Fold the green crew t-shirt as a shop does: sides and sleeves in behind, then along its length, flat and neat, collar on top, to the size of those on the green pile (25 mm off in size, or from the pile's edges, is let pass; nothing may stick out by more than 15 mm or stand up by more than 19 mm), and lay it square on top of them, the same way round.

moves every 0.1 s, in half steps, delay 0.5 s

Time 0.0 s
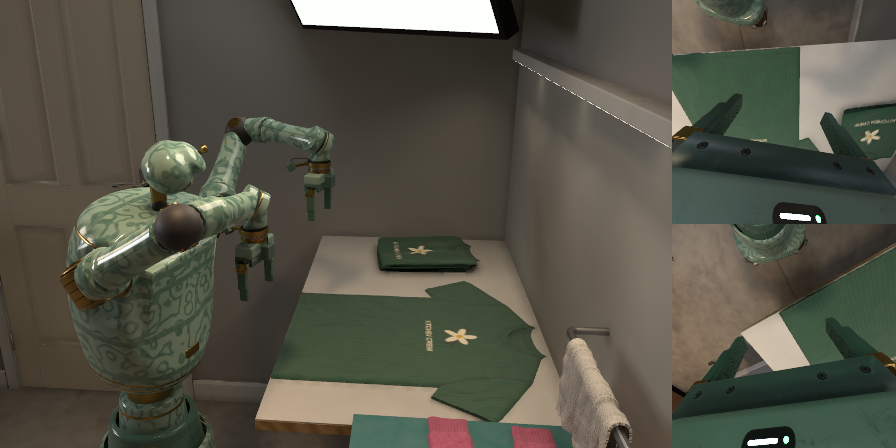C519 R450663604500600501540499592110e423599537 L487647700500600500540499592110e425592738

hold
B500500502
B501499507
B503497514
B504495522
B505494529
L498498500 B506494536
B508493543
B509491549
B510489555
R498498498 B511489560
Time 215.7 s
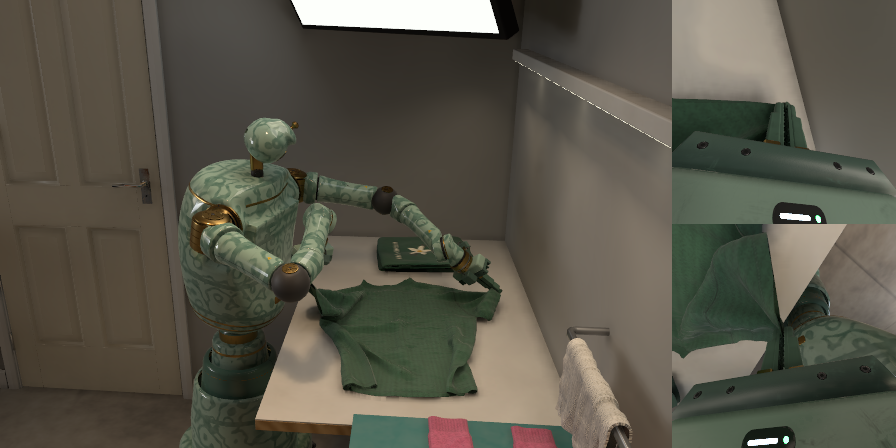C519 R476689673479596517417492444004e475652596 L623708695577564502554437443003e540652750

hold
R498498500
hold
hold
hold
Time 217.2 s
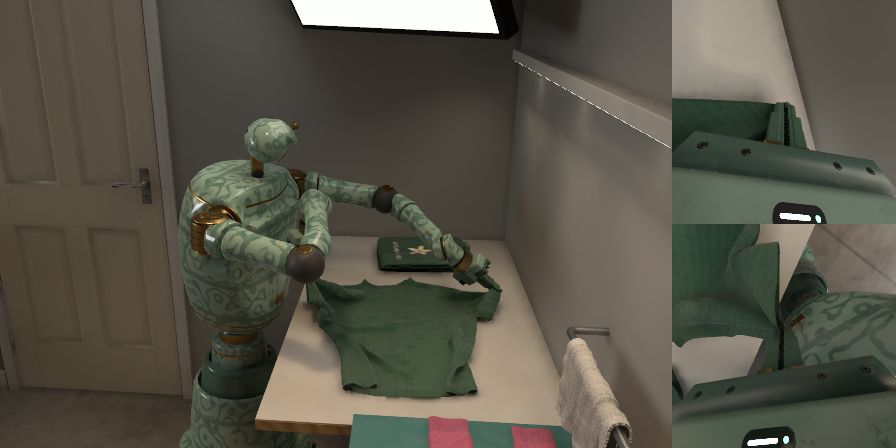C519 R473684682477596517415489449004e480646602 L623708695577564502554437443003e540651750

R561472506499520494500
R563482506502520496500
R565486504502522496500
R567486503501522494500
R567488505501522494500
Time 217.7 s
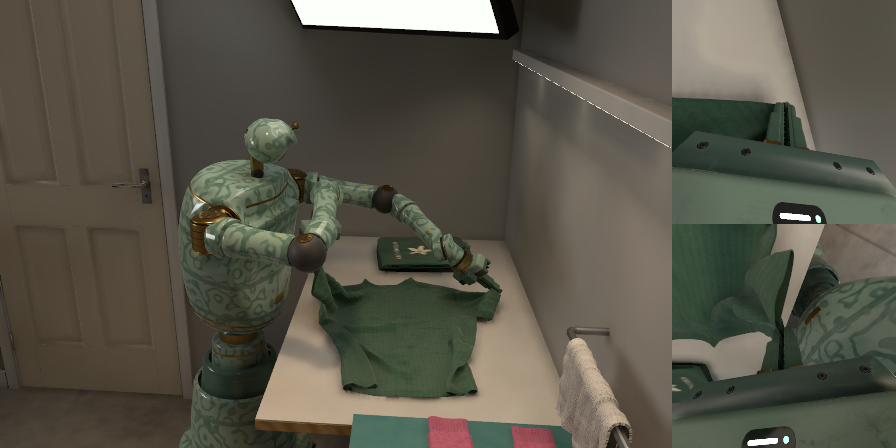C519 R486676683484597518407491464004e482637605 L623708695577564502554437443003e540651750

R565492506502522496500
R563504504502522498500
R563516504504520498500
R563524504504520498500
R563526504504520500500e510532519
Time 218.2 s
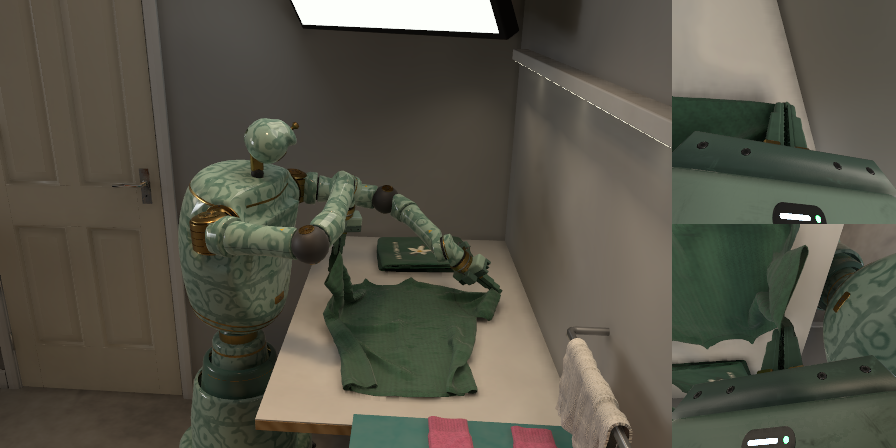C519 R502671684490597521402494481004e483635607 L623708695577564502554437443003e540651750

R561526504506520499500
R559528502506520499500
R555536503504518500500
R551544503504518500500
R547548503506518499500
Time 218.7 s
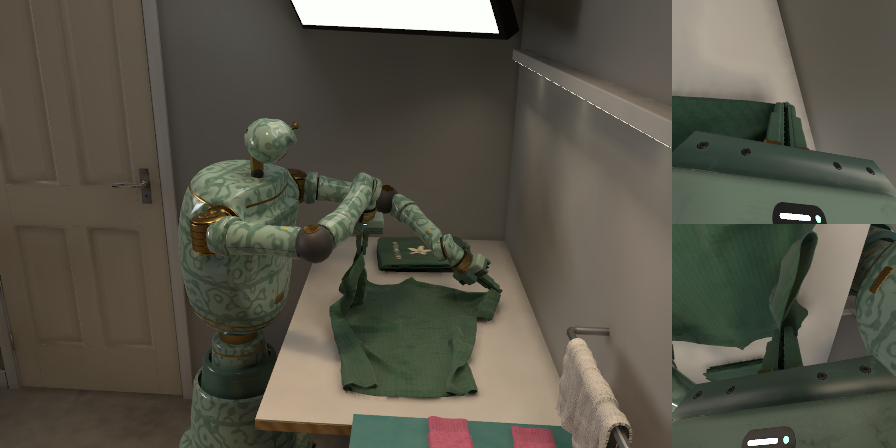C519 R521674686497597525400496502004e486639613 L623708695577564502554437443003e540651750

R544548502506518499500
R544550502506518501500
R541552504506518501500
R537556504508518501500
R534556503508516501500
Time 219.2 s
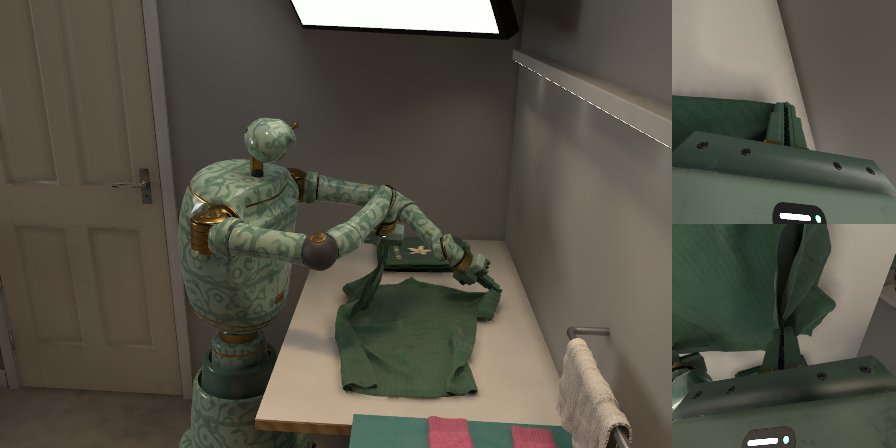C519 R536684686500596529402494519004e488647618 L623708695577564502554437443003e540651750

R526546501506512501500
R518534502504508502500
R508518501502506500500
hold
hold
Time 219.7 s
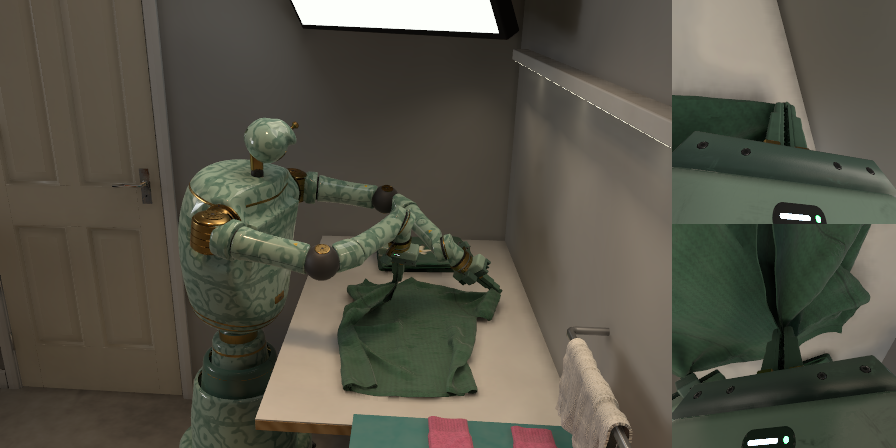C519 R547698687503594535407490534004e489656624 L623708695577564502554437443003e540651750

hold
hold
hold
R506502501500500498500
R512508501498502498500
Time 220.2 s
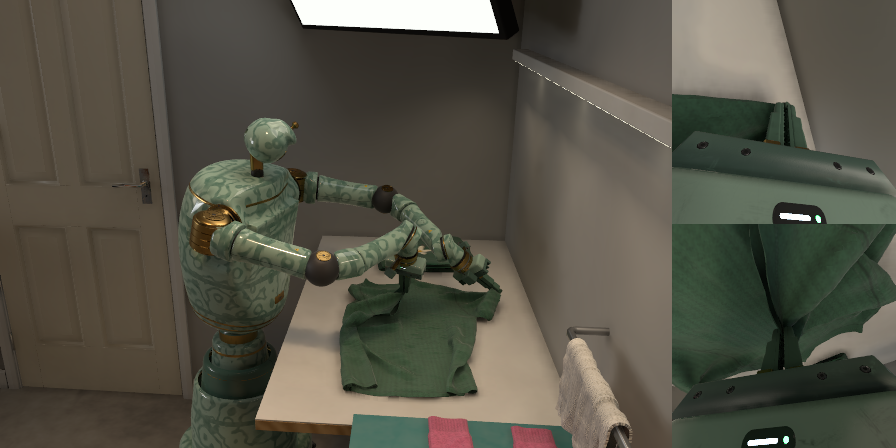C519 R551704687505593537409489540004e489659625 L623708695577564502554437443003e540651750

R518512502498506496500
R522514504498506496500
R524516504495506494500
R525516506495506494500
R522518504495506494500
R520518502495504494500
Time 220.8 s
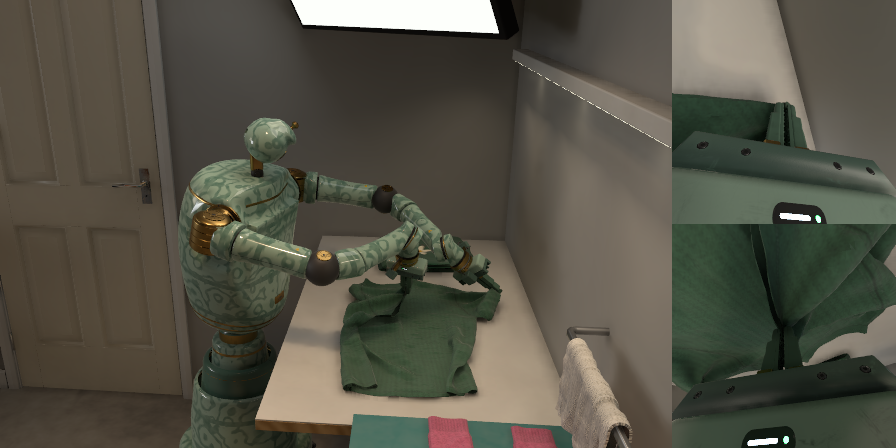C519 R553706687507593536409490541004e489659627 L623708695577564502554437443003e540651750

R516514502
R512510503498502498500
R506504501498502498500
hold
R500498500
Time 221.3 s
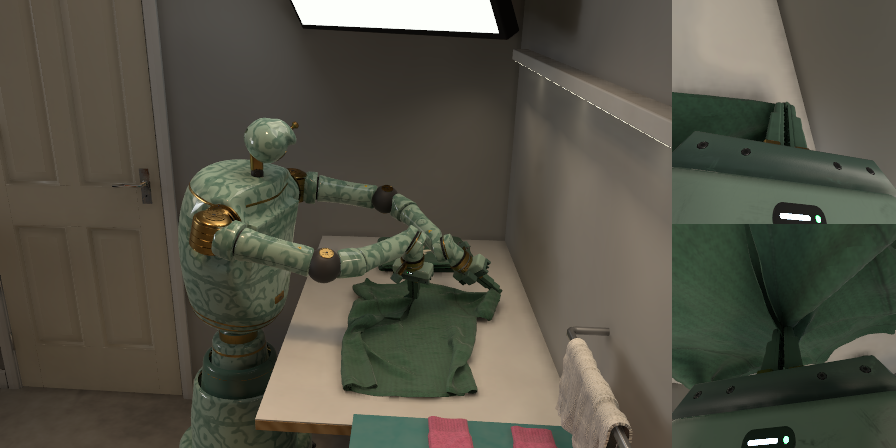C519 R560711688512594532411496546004e491660634 L623708695577564502554437443003e540651750

hold
hold
hold
R496504504
R495508507500500500529
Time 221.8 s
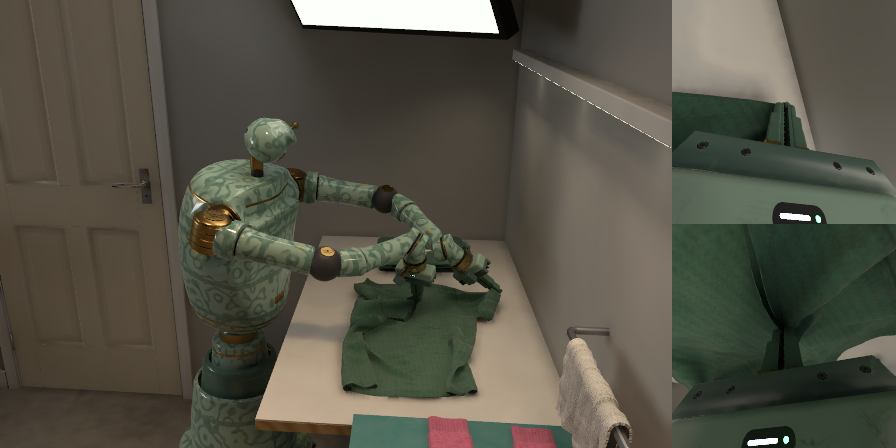C519 R562712688513594531412497547004e491660636 L623708695577564502554437443003e540651750

R497508506
R498504502500500500539
R500502500
R502496498500500500505
R504480496
R503460488
R498442478498496498500
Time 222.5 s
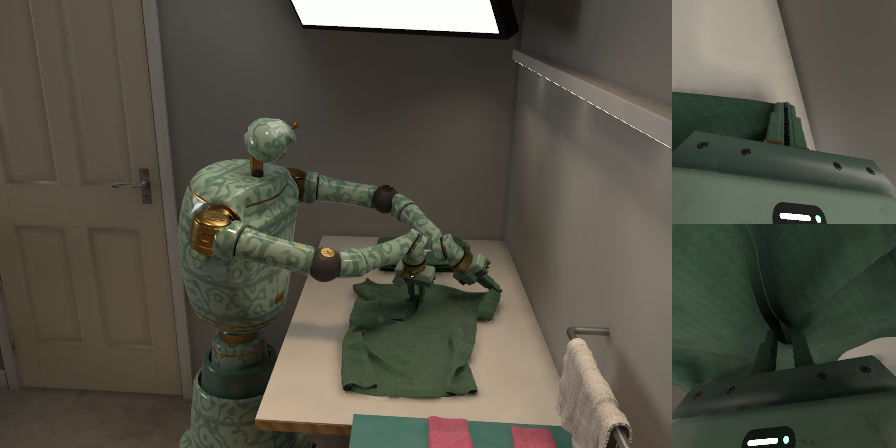C519 R561714689513594531412497547043e491661637 L623708695577564502554437443003e540651750

R491434469494488497500
R479436454492482497500
R468440437488478497500
R460450420486476499500
R455462410484476500500
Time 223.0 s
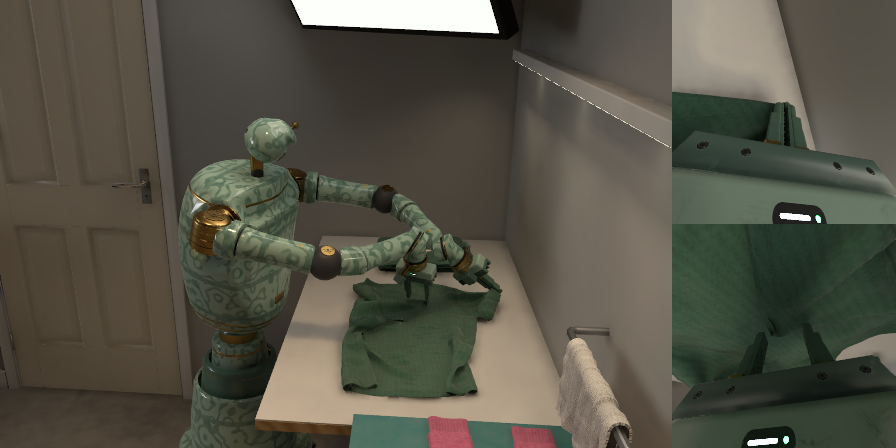C519 R562708687513594531412497547049e491658634 L623708695577564502554437443003e540651750

R448474405484476500500
R442484405484476502500
R440492405482476504500
R442498405482476504500
R446500405484474504500
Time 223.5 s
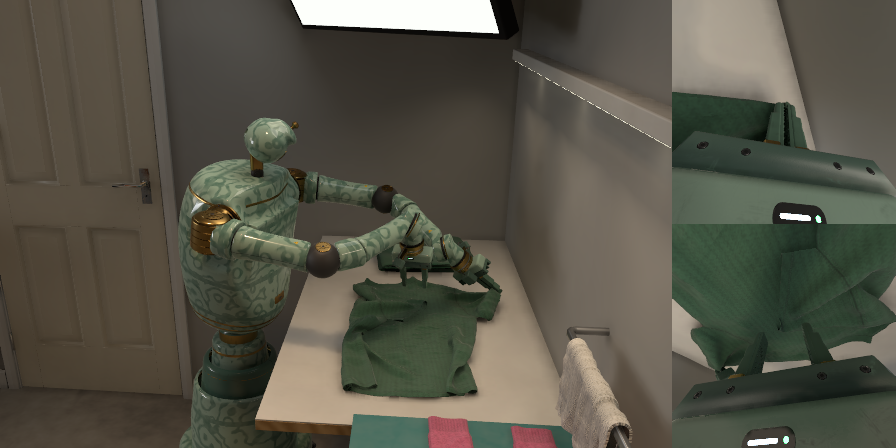C519 R555693671511597523405504530049e488651618 L623708695577564501554437443003e540651750

R450500404484476504500
R456500404484486506500
R463502405485496508500
R465502405491498507500
R466500405497500506500
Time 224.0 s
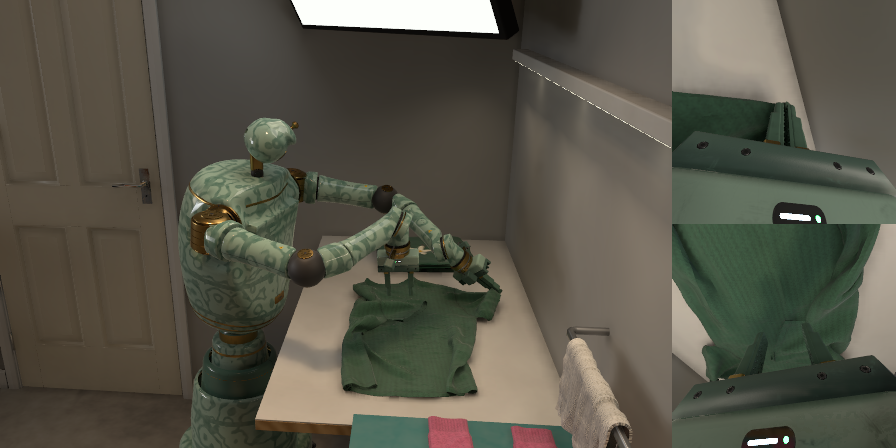C519 R540690646508599511401507508049e477649598 L623708695577564502554437443003e540651750

R469498409499500506500
R474498420
R485500453
R494500484500500502500
L500498502
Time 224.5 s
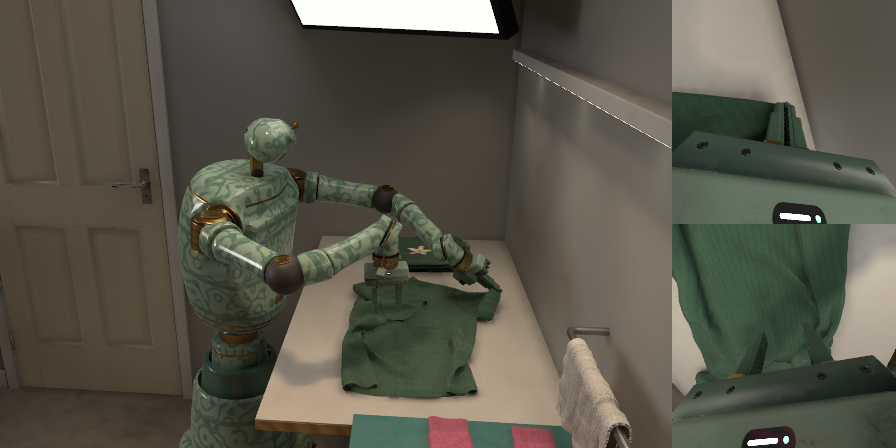C519 R531690624503600501400503498049e467647588 L623708695577564501554437443003e540651750

hold
hold
hold
R495508486
R489520469498500502503
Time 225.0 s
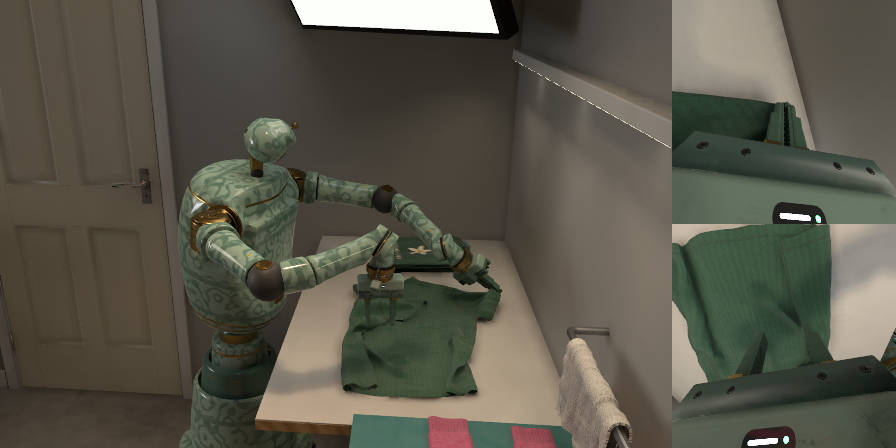C519 R526690607500600500400500498049e459647582 L623708695577564502554437443003e540651750

R483532449
R480536442500500504500
R480538438500500504500
R480540440
R481548446500500502500
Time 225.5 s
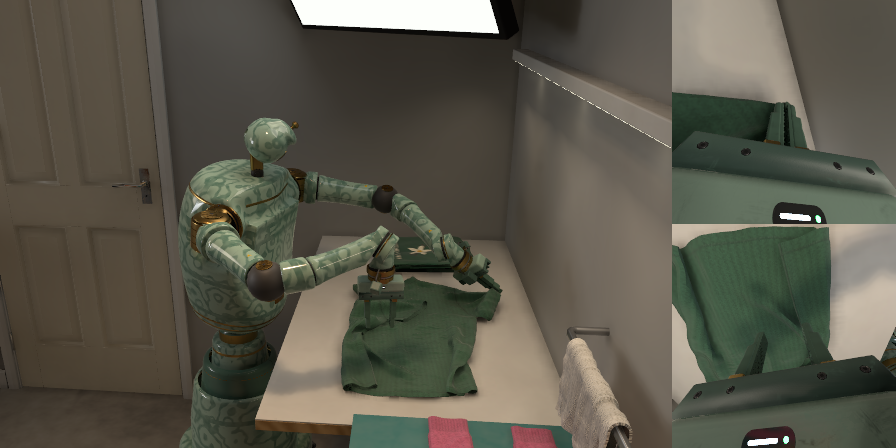C519 R525691606500600500400500498050e459648581 L623708695577564502554437443003e540651750

R484554455500500504500
R487548465
R490534477498500502500
R495516488
R498506498
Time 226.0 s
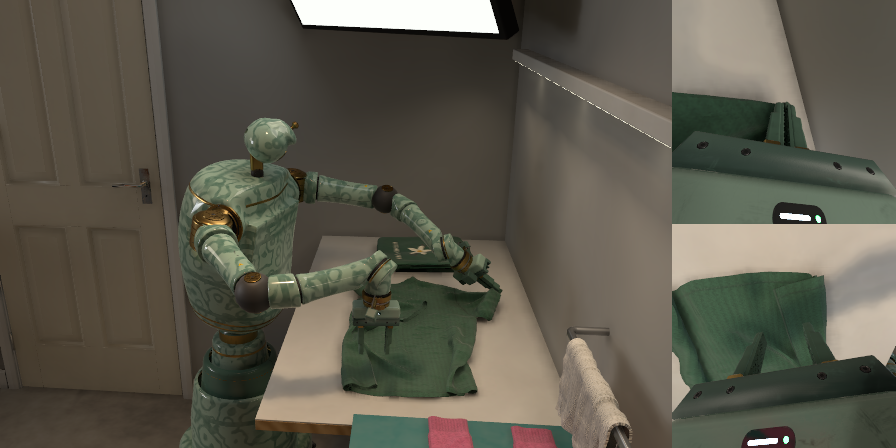C519 R520703589497600500400497498052e451655578 L623708695577564502554437443003e540651750

hold
hold
hold
hold
R500508500
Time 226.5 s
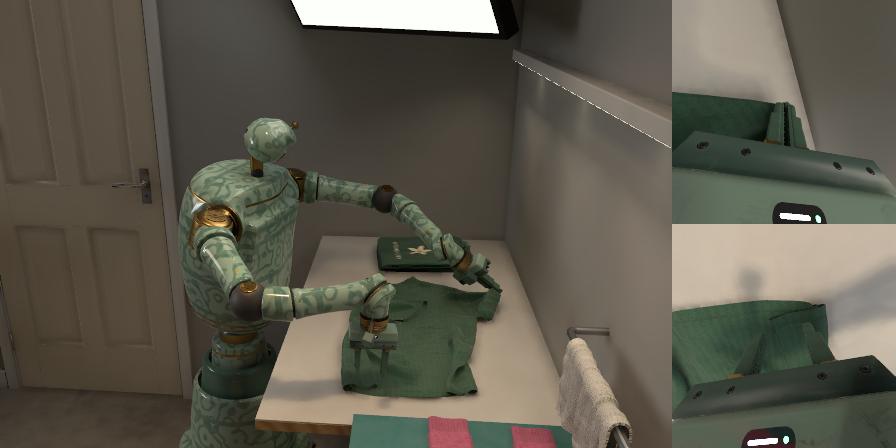C519 R518711583494600500400494498052e449659578 L623708695577564502554437443003e540651750

R500518498
R500524498
R498522500
R498512500
hold
R500500502
hold
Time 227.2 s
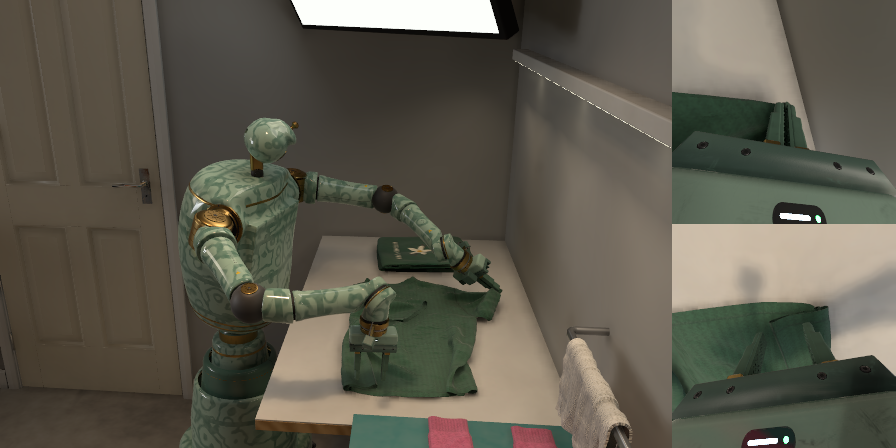C519 R518715583494600500400494498052e449660578 L623708695577564502554437443003e540651750

hold
R498504500
R498508500
R498508500
hold
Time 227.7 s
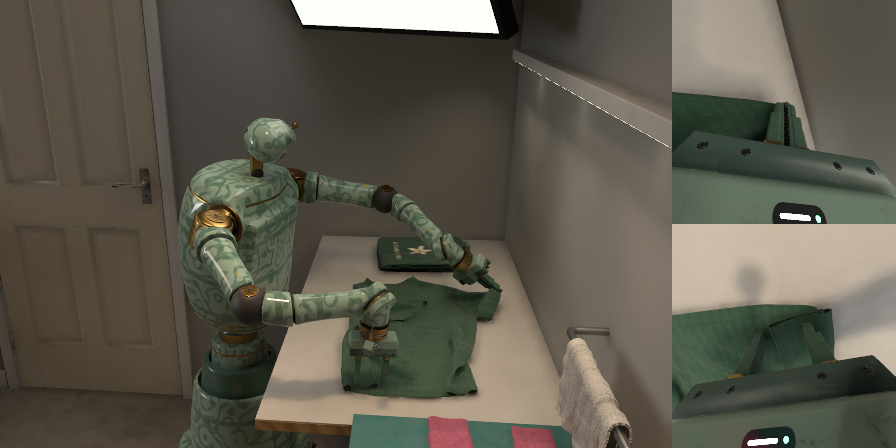C519 R518717583495600500400495498052e449661579 L623708695577564502554437443003e540651750

hold
hold
R500500500
R500502500
hold
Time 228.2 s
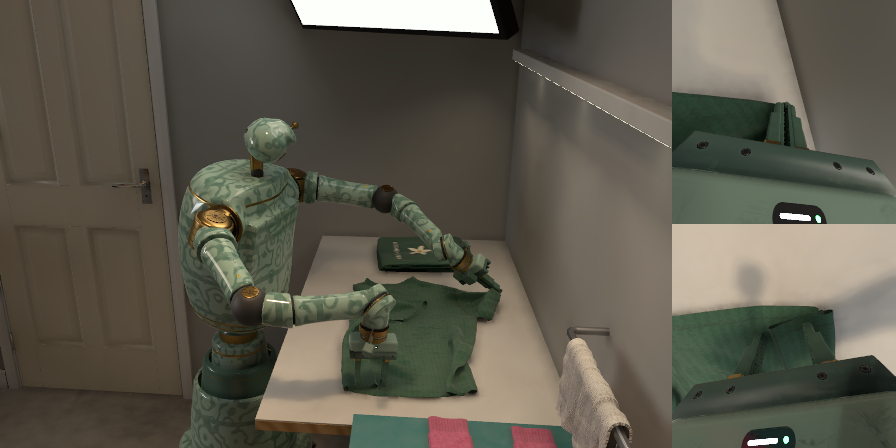C519 R518718583495600500400495498052e449662579 L623708695577564502554437443003e540651750

hold
R498500500500500498500
R498500500500500496495
R496500500
R494500501500500498490
R494500501500500500500
R494498501500500502493
R492498501
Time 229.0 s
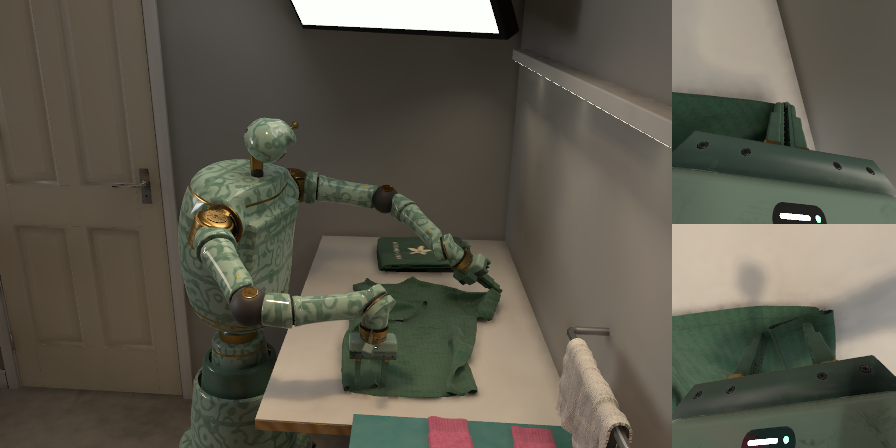C519 R518718583496600500400496498052e448662578 L623708695577564502554437443003e540651750

R492500501500500500495
R492500501500500502500
R492500499500500502496
R494500499500500502500
R494500501500500502500
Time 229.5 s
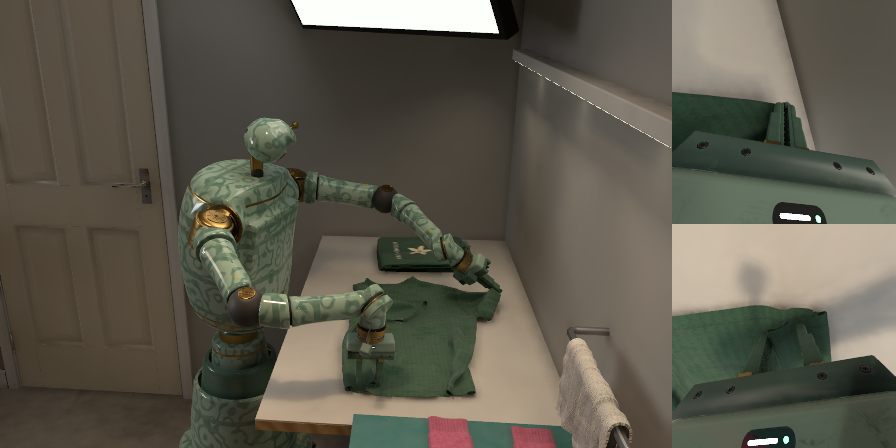C519 R517718583496600500400496498035e447662578 L623708695577564502554437443003e540651750

hold
hold
hold
hold
hold
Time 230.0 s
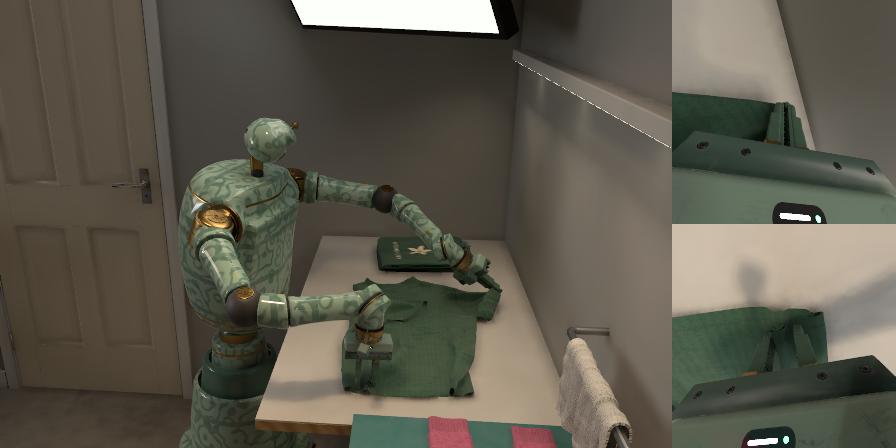C519 R515718583494600500400494498026e446662577 L623708695577564502554437443003e540651750

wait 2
R500500500500500500506
R502500500
R504500500500500498507
R506500499
R506500501500500498507
R508500501
R508500501500500498507
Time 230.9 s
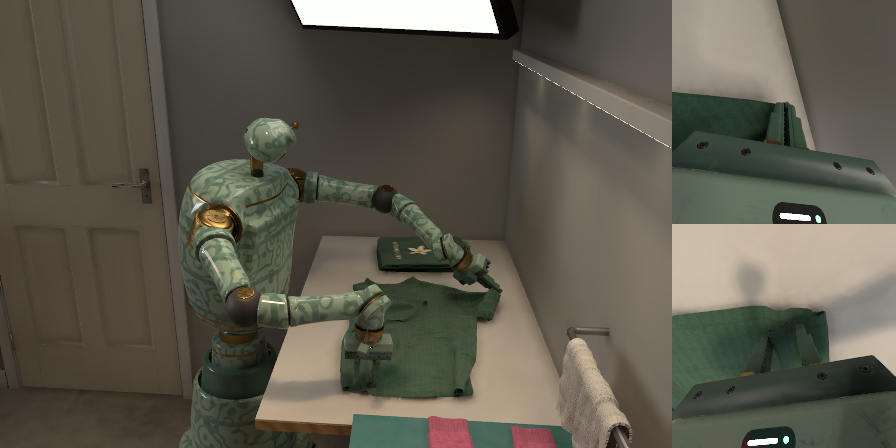C519 R515718583494600500400494498032e447662577 L623708695577564502554437443003e540651750

R508500501
R506500501
R504500502
R504500500
R502502500
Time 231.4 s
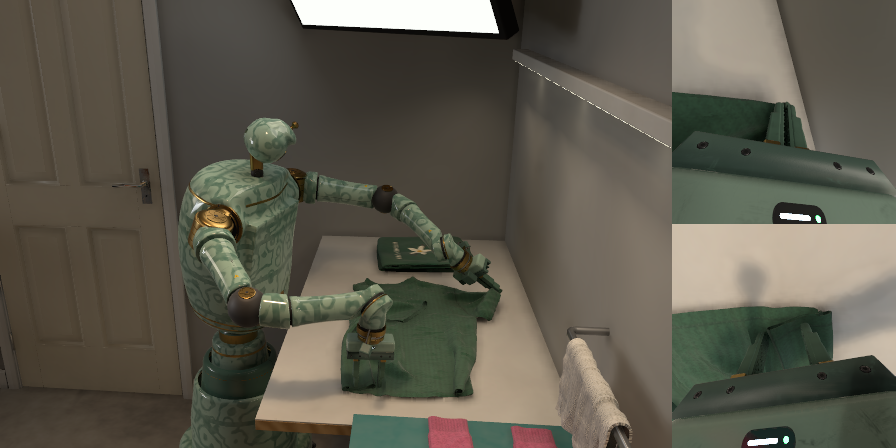C519 R517718583496600500400496498053e448662578 L623708695577564502554437443003e540651750

R500504498500500502503
R499504488500500502503
R498504478500500502497
R499504468
R498504462
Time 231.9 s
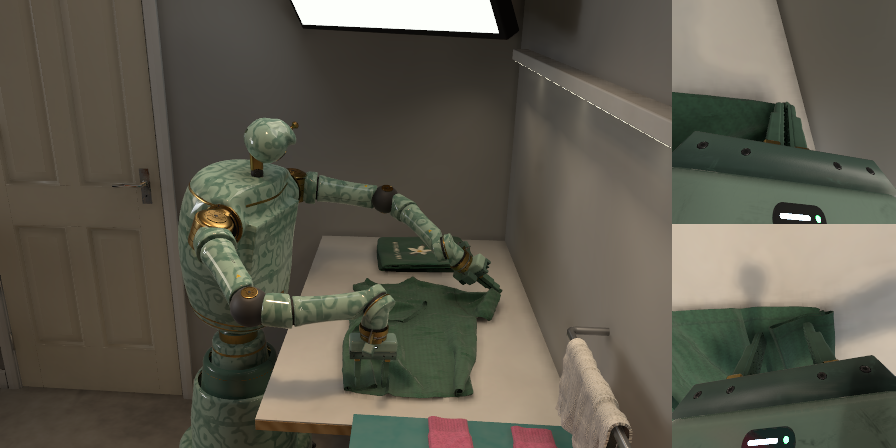C519 R519718583496600500400496498053e449662579 L623708695577564502554437443003e540651750

R498504460
R498504460
R498504460
R498504460498502500503
R498504462
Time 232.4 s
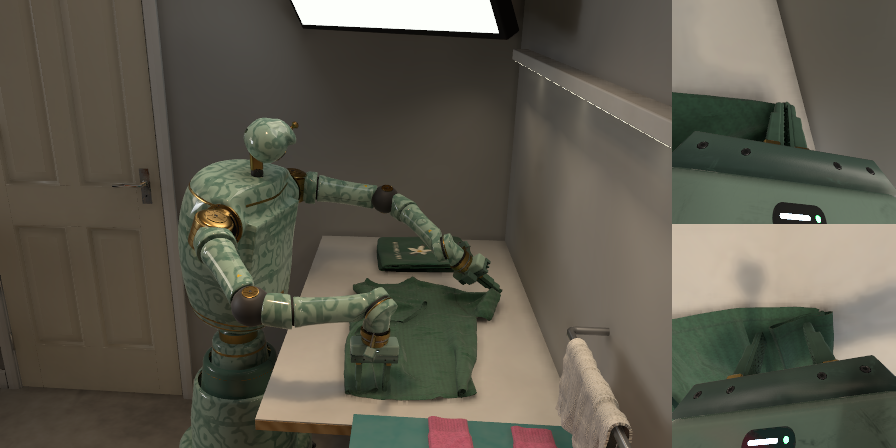C519 R519718577495600500400495498052e449662579 L623708695577564502554437443003e540651750

R497504468
R498504482500500502500
R497504492
hold
hold
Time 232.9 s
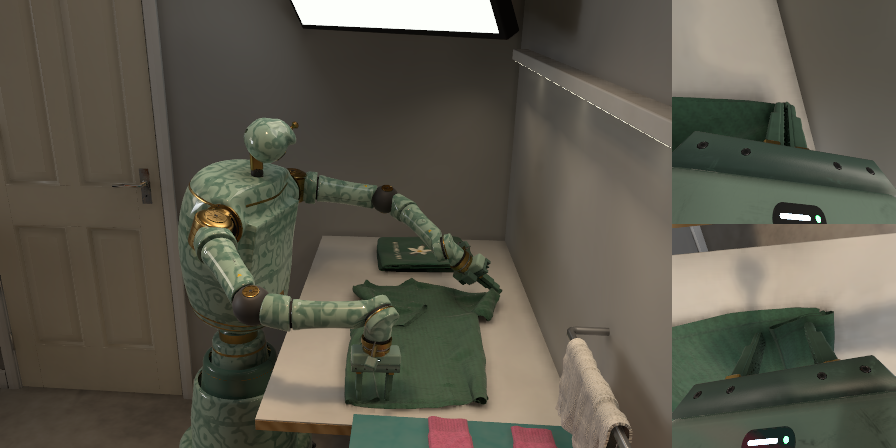C519 R519718567495600500400496498055e450662579 L623708695577564501554437443003e540651750

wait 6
R498504498498500500500
R498500498499500492500
R498496498500500484500
hold
R498498500499500494490
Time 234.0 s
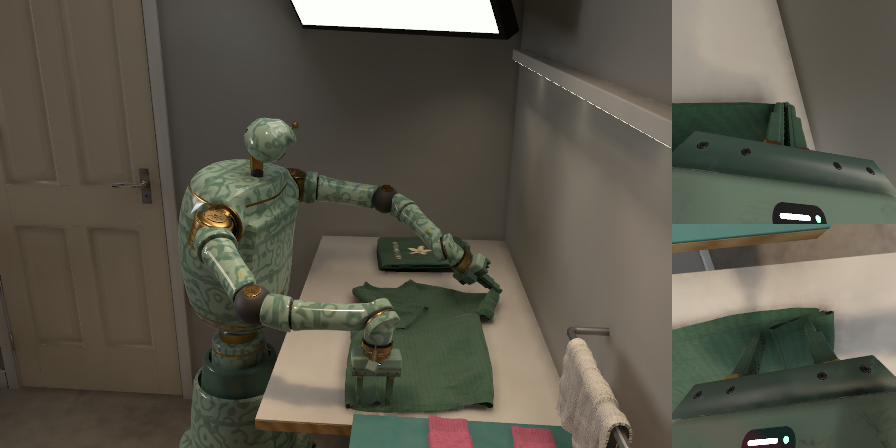C519 R519718565495600500400495498055e451661579 L623708695577564501554437443003e540651750

R496500500500500498492
R492500499500502498495
R490500499
R490500501500500500488
R490500501
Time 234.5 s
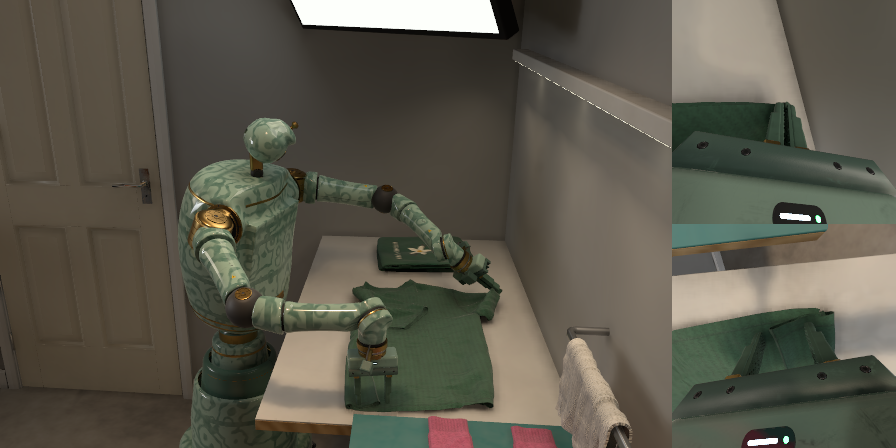C519 R519718565503600500400503498045e446662577 L623708695577564502554437443003e540651750

R490500499500500500493
R492500499
R492500501
hold
hold
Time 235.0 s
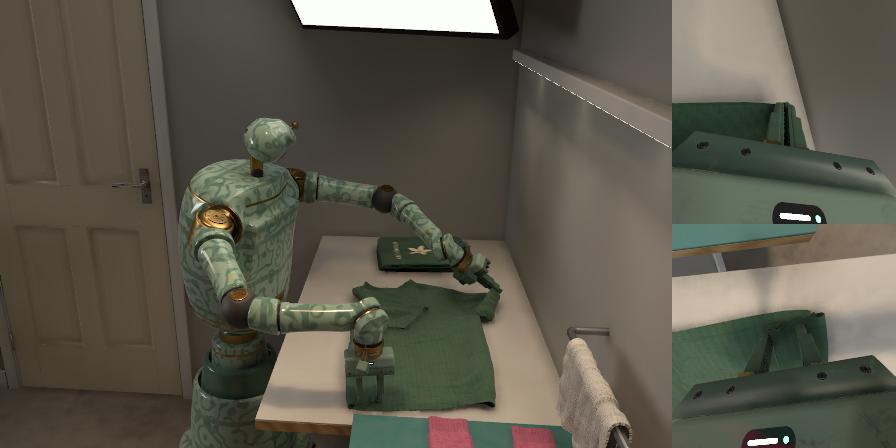C519 R517718565504600500400504498034e443662576 L623708695577564502554437443003e540651750

hold
hold
hold
hold
hold
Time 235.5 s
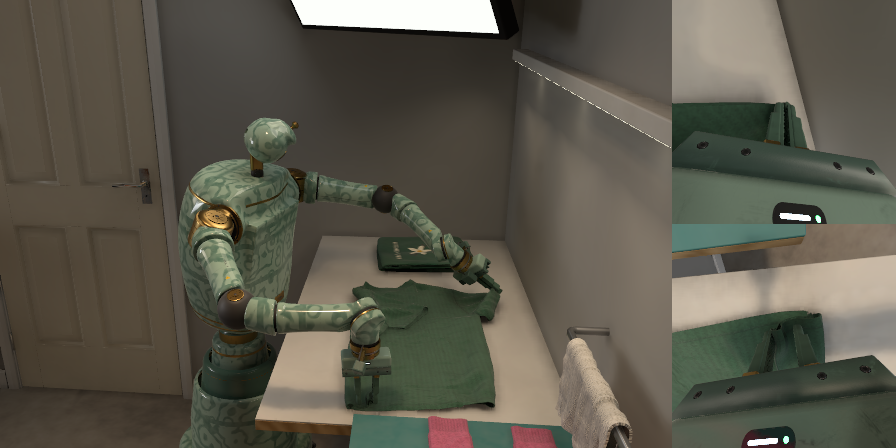C519 R516718565504600500400504498026e442662576 L623708695577564502554437443003e540651750

R496500500500500500494
R492500501500500500490
R490500499500500500490
R490500499500500500492
R490500501500500500492
R490500501
R492502501
hold
R498500500
hold
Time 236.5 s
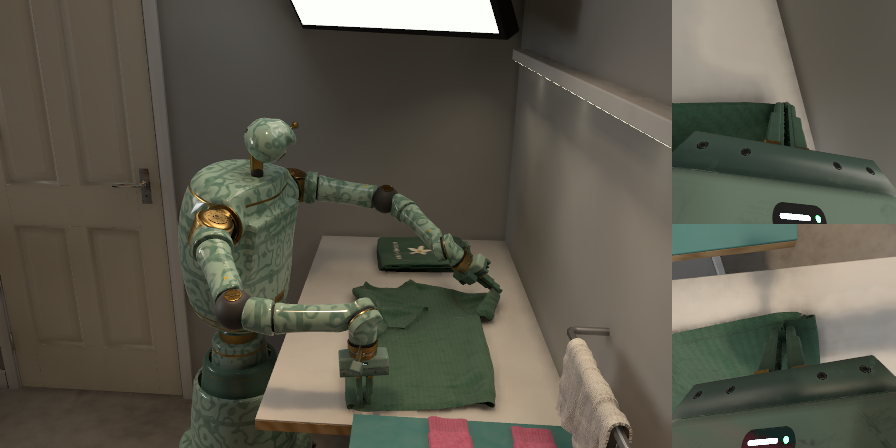C519 R514718565504600500400504498006e440662575 L623708695577564502554437443003e540651750

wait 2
R502490498
R506480495
R511472491
R519468488500500500495
R525470484500500498500
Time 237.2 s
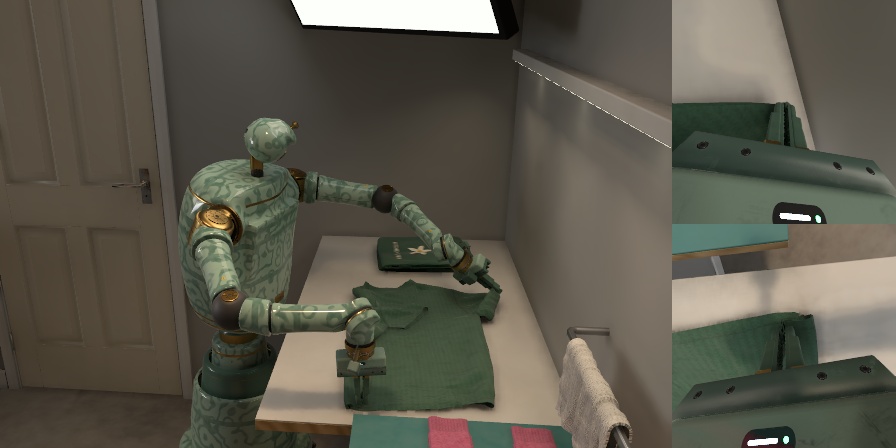C519 R513718565504600500400504498006e439662575 L623708695577564502554437443003e540651750

R528476481500500496500
R530478479500500496500
R532480481500500496500
R532488479500500496500
R532496477500500496500
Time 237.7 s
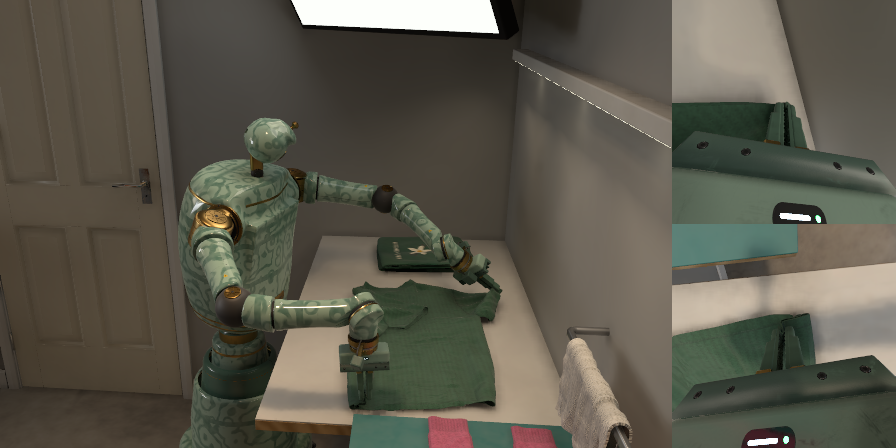C519 R515713563504600500400504498003e442660575 L623708695577564502554437443003e540651750

R526500481
R519504488498500496500
R509502493
hold
hold
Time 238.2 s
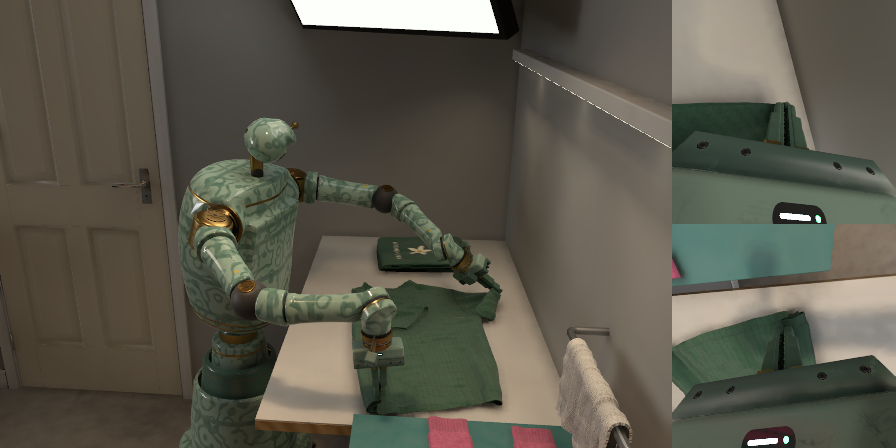C519 R524708557507600501400507498003e453657579 L623708695577564502554437443003e540651750

hold
hold
hold
R501498508
R503500514
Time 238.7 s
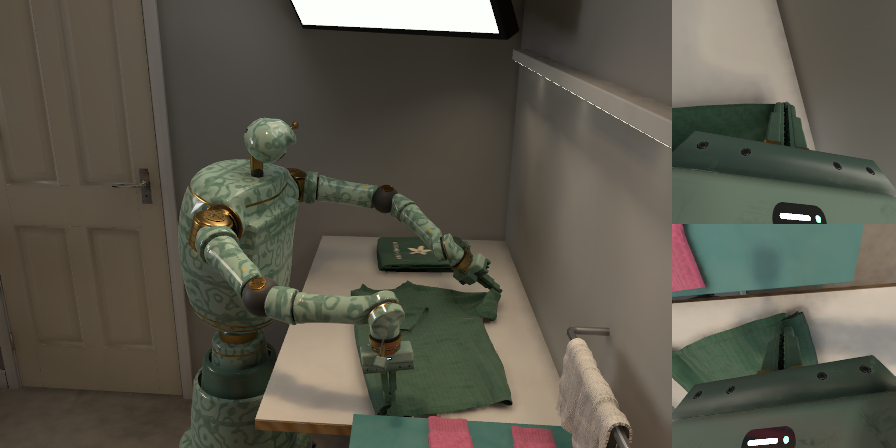C519 R528709555509600500400509498003e456657581 L623708695577564502554437443003e540651750

R513504511
R523510506500500498500
R526512503500500496500
R526512501
R524514500500500496500
R522516500
R518514498
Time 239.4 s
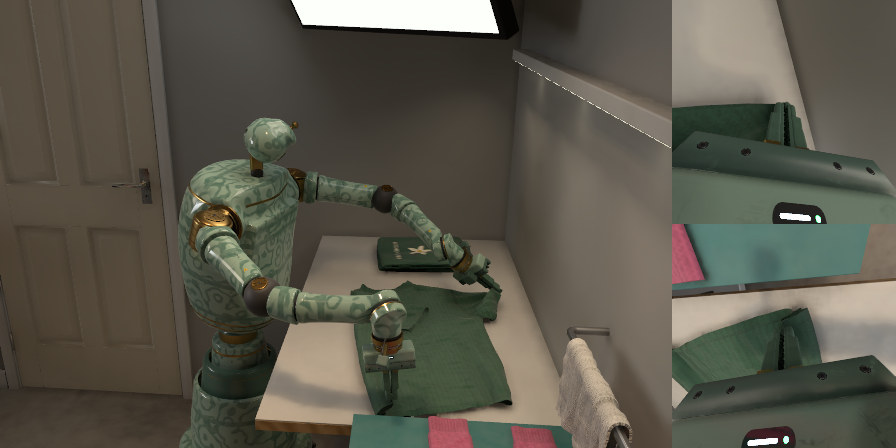C519 R531710556509600500400509498003e458657583 L623708695577564502554437443003e540651750

R512508499500500498500
R506504499
hold
hold
hold
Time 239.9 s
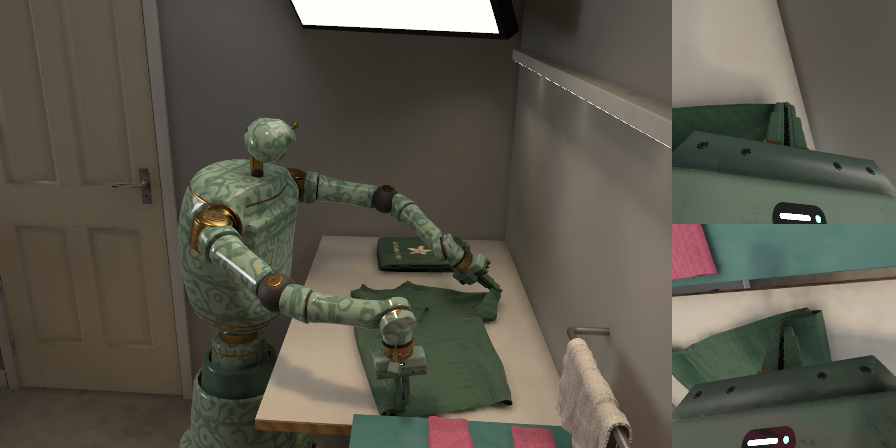C519 R537714556511599500401511498003e466657588 L623708695577564502554437443003e540651750

hold
R502492500498500496500
R508484501493500493500
R510476501491500491500
R512474501491500489500
R518482496491500487500
R525492493491498487500
